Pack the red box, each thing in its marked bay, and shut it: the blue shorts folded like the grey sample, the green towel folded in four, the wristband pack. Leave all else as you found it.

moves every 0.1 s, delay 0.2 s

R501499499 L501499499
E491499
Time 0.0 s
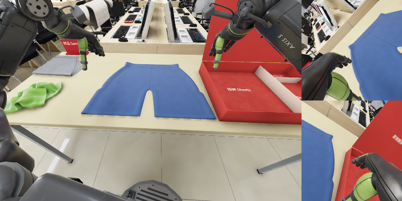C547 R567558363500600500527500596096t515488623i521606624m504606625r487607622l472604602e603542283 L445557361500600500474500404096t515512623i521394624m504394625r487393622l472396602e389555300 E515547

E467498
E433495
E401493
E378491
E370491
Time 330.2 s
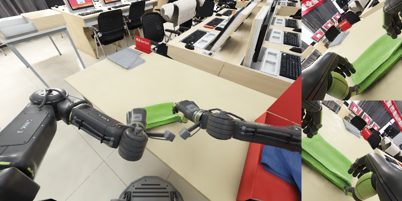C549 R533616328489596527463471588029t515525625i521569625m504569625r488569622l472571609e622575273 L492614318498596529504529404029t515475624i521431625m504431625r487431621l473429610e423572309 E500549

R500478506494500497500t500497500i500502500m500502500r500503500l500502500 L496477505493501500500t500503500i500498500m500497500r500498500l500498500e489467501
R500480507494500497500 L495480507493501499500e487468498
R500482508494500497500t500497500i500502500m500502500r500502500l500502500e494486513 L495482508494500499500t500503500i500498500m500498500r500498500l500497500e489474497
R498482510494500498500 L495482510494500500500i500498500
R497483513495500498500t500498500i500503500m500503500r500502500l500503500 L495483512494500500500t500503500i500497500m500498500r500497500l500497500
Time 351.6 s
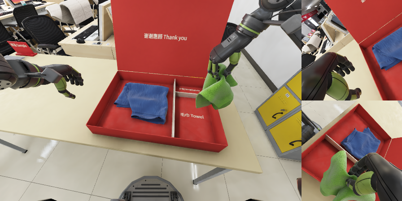C549 R567566337534594497406534509002t517541623i520559626m503557626r488550622l472551609e611546292 L432575330501598518491518402044t514483624i521424625m504423625r487423621l472421610e366550252 E500549

B491484489
B495491494
hold
hold
hold
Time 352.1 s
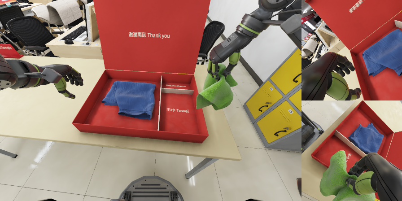C549 R566565337534594497406534509002t516542623i520560627m503558626r488550622l472551609e613546290 L432575330501598518491518402044t514483624i521424625m504423625r487423621l472421610e368550252 E500549

hold
hold
hold
E496500
E478500
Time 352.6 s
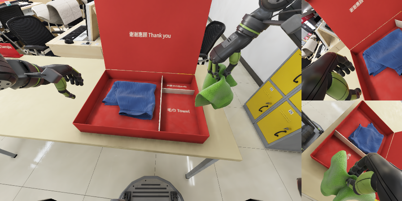C549 R567565337534594497406534509002t517542624i520560627m503558626r488550622l472551609e615546289 L432575330502598517491518402044t514483624i521424625m504423625r487423621l472421610e369550252 E500549

E454500
E438500
E442500
hold
hold
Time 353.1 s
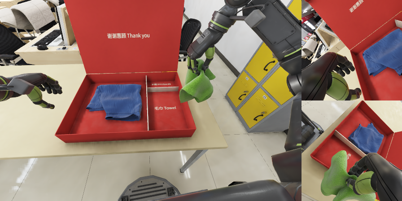C549 R546565347534594504407534491002t517542623i520560627m503558626r488550622l472551609e602546309 L415575315499598517509518402044t514483624i521424625m504423625r487423621l472421610e368550227 E489549

hold
hold
hold
hold
hold
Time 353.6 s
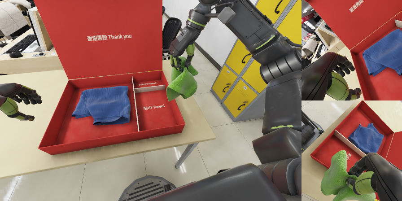C549 R535565351534594507408534482002t517542624i520560627m503558626r488550622l472551609e594546318 L407575307497598517519518403044t514483624i521424625m504423625r487423621l472421610e368550214 E484549

hold
hold
hold
hold
hold
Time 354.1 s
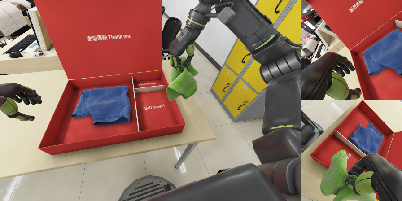C549 R535565351534594507408534482002t517542623i520560627m503558626r488550622l472551609e594546318 L407575307497598517519518403044t514483624i521424625m504423625r487423621l472421610e368550214 E484549

hold
hold
hold
hold
hold
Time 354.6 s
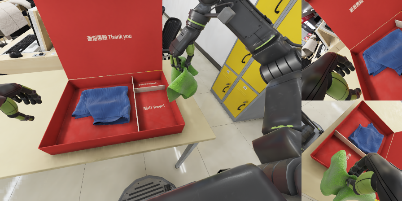C549 R535565351534594507408534482002t517542624i520560627m503558626r488550622l472551609e594546318 L407575307497598517519518403044t514483624i521424625m504423625r487423621l472421610e368550214 E484549

hold
hold
hold
hold
hold
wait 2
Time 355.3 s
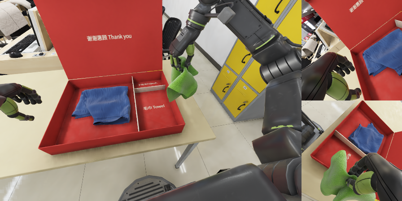C549 R535565351534594507408534482002t517542624i520560627m503558626r488550622l472551609e594546318 L407575307497598517519518403044t514483624i521424625m504423625r487423621l472421610e368550214 E484549

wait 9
R503500499
R506501500
R509503501
R512504501500500499500
R514506501
R515508502500500499500
R514508502
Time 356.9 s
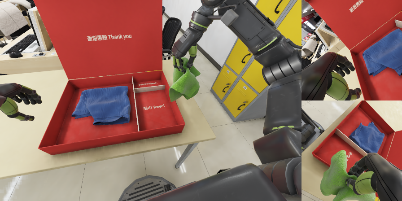C549 R538567351534594507408535482002t517542624i520560627m503558626r488550622l472551609e596547317 L407575307497598517519518403044t514483624i521424625m504423625r487423621l472421610e368550214 E484549

R513508501501500499500
R512509501
R511510501500500499500
R509511501500500499500
R508512500500500499500
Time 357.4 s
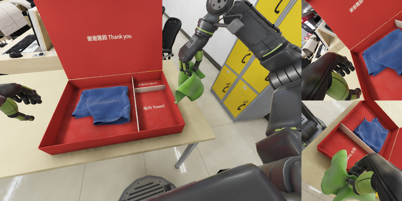C549 R546572353536593508409536482002t517542624i520560627m503558626r488550622l472551609e601550314 L407575307497598517519518403044t514483624i521424625m504423625r487423621l472421610e368550214 E484549

R507513500500499499500
R506514500
R506516500501500499500
R506516500501500498500
R505515500
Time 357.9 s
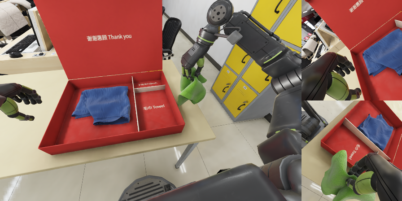C549 R550579353537593508409538481002t517542624i520560627m503558626r488550622l472551609e604553312 L407575307497598517519518403044t514483624i521424625m504423625r487423621l472421610e368550214 E484549

R503514499500499499500
R500512499
R498509499501500499500
R494507498501500498500
R490506497
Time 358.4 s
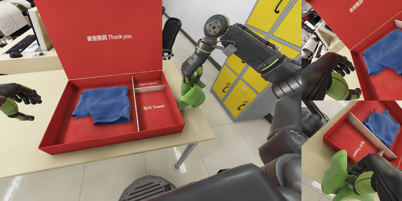C549 R552588354539592509411540481002t517542624i520560627m503557626r488550622l472551609e605556310 L407575307497598517519518403044t514483624i521424625m504423625r487423621l472421610e368550214 E484549

R486505496500500499500
R484504496500500499500e493498506
R482504496500500498500t504534481
R481504496
R481505495501500499500
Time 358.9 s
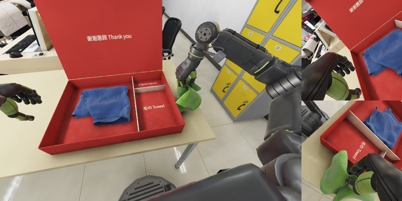C549 R546592353542590509412543481002t517542624i520560627m503557626r488550622l472551609e603556312 L407575307497598517519518403044t514483624i521424625m504423625r487423621l472421610e368550215 E484549

R482505495501500499500
R484506496
R486506496500500499500
R487507496
R486507497
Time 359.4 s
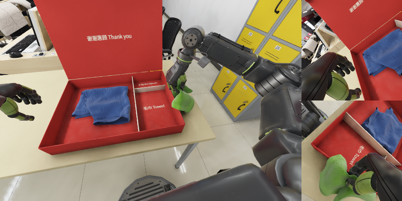C549 R537595351544589510413545481002t517541624i520560627m503557626r488550622l472551609e597557317 L407575307497598517519518403044t514483624i521424625m504423625r487423621l472421610e368550215 E484549

R487508497
R487508497
R488508496501500499500
R488508496
R489508497
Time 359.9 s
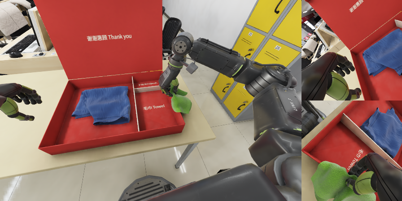C549 R529600350545589510413546481002t517542624i520560627m503557626r488550622l472551609e592560319 L407575307497598517519518403044t514483624i521424625m504423625r487423621l472421610e369550214 E484549

R491507498
R493504498
R496502498
R499501499
hold
